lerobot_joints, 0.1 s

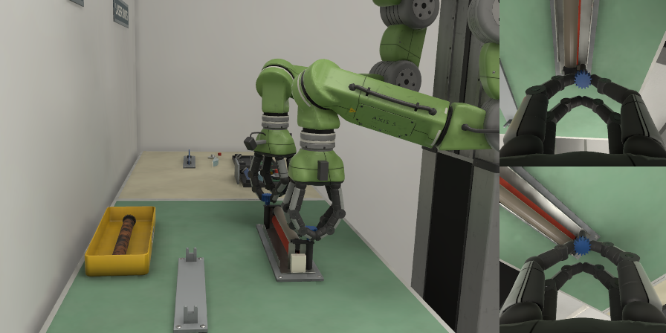R joints -12 -52 49 99 140 119 -155, 277 -155 85, 0 0 -100, 61 -79 0, 17, tips 18 -17 146, 18 16 146, -18 5 141, -18 -5 141. L joints -23 -26 5 127 131 133 152, 266 119 84, 0 0 -100, -100 3 0, 17, tips 18 16 146, 18 -17 146, -18 -6 142, -18 4 141. Torso joints 825. Base. Camera 544 993 377, -18 -96 -19, -98 18 2
{"right_j1.pos": -12.3, "right_j2.pos": -52.3, "right_j3.pos": 49.4, "right_j4.pos": 99.2, "right_j5.pos": 139.6, "right_j6.pos": 118.7, "right_j7.pos": -155.3, "right_grip.pos": 13, "right_thumb_x.pos": 18.2, "right_thumb_y.pos": -16.7, "right_thumb_z.pos": 146.1, "right_index_x.pos": 18.4, "right_index_y.pos": 16.3, "right_index_z.pos": 145.9, "right_middle_x.pos": -18.4, "right_middle_y.pos": 4.6, "right_middle_z.pos": 141.5, "right_ring_x.pos": -18.4, "right_ring_y.pos": -5.2, "right_ring_z.pos": 141.2, "left_j1.pos": -22.9, "left_j2.pos": -26.4, "left_j3.pos": 4.9, "left_j4.pos": 126.5, "left_j5.pos": 131.2, "left_j6.pos": 132.7, "left_j7.pos": 152.3, "left_grip.pos": 14, "left_thumb_x.pos": 18.3, "left_thumb_y.pos": 16.4, "left_thumb_z.pos": 145.9, "left_index_x.pos": 18.4, "left_index_y.pos": -16.6, "left_index_z.pos": 146.0, "left_middle_x.pos": -18.4, "left_middle_y.pos": -5.9, "left_middle_z.pos": 141.7, "left_ring_x.pos": -18.4, "left_ring_y.pos": 3.9, "left_ring_z.pos": 141.1, "t1.pos": 824.9, "forward.pos": 0.0, "left.pos": 0.0, "turn_left.pos": 0.0}

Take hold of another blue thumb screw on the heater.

{"right_j1.pos": -14.6, "right_j2.pos": -49.9, "right_j3.pos": 45.6, "right_j4.pos": 101.6, "right_j5.pos": 138.6, "right_j6.pos": 120.6, "right_j7.pos": -125.6, "right_grip.pos": 2, "right_thumb_x.pos": 18.3, "right_thumb_y.pos": 11.9, "right_thumb_z.pos": 131.3, "right_index_x.pos": 18.4, "right_index_y.pos": -21.8, "right_index_z.pos": 124.0, "right_middle_x.pos": -18.4, "right_middle_y.pos": -20.4, "right_middle_z.pos": 125.0, "right_ring_x.pos": -18.4, "right_ring_y.pos": 19.8, "right_ring_z.pos": 126.2, "left_j1.pos": -22.5, "left_j2.pos": -26.0, "left_j3.pos": 7.7, "left_j4.pos": 123.8, "left_j5.pos": 130.9, "left_j6.pos": 133.3, "left_j7.pos": 123.1, "left_grip.pos": 2, "left_thumb_x.pos": 18.3, "left_thumb_y.pos": -10.5, "left_thumb_z.pos": 131.5, "left_index_x.pos": 18.4, "left_index_y.pos": 21.3, "left_index_z.pos": 123.4, "left_middle_x.pos": -18.4, "left_middle_y.pos": 20.0, "left_middle_z.pos": 126.8, "left_ring_x.pos": -18.4, "left_ring_y.pos": -21.0, "left_ring_z.pos": 126.2, "t1.pos": 824.9, "forward.pos": -0.1, "left.pos": 0.2, "turn_left.pos": 0.0}
